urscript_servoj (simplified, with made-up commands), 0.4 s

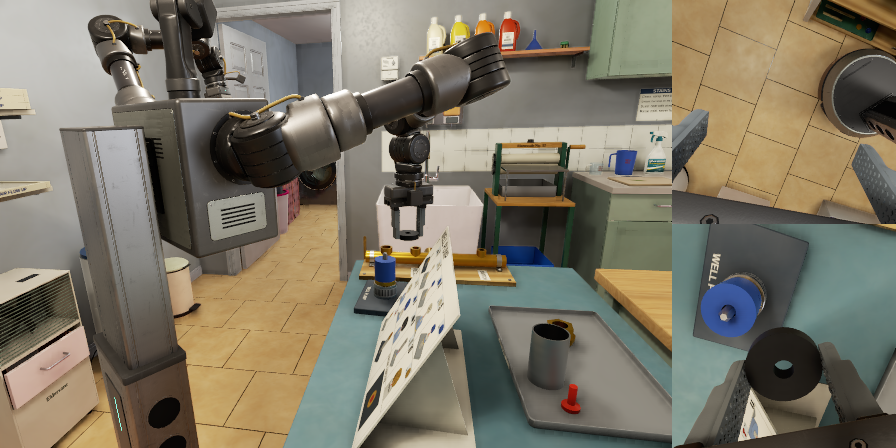R joints 113 34 -116 117 -70 11 -71, 474 -242 194, 0 0 -100, 88 -48 0, 52. L joints 4 136 15 115 -65 50 90, 378 435 462, 14 -14 -98, -72 -70 0, 110. Torso joints 808. Base. Camera -309 -820 490, 66 71 -27, 73 -69 -3
right: servoj([1.9759, 0.5868, -2.0318, 2.0424, -1.2213, 0.1964, -1.2310])
right: rq_move(134)
left: servoj([0.0619, 2.3694, 0.2573, 2.0031, -1.1415, 0.8673, 1.5751])
left: rq_move(0)
set_torso([0.808])
set_base([0.000, 0.000, 0.0000])

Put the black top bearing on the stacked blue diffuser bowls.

right: servoj([1.9000, 0.4718, -2.0063, 2.1132, -1.1824, 0.1169, -1.1611])
right: rq_move(145)
left: servoj([0.0632, 2.3729, 0.2608, 2.0028, -1.1419, 0.8713, 1.5777])
set_torso([0.807])
set_base([0.000, 0.000, -0.0002])
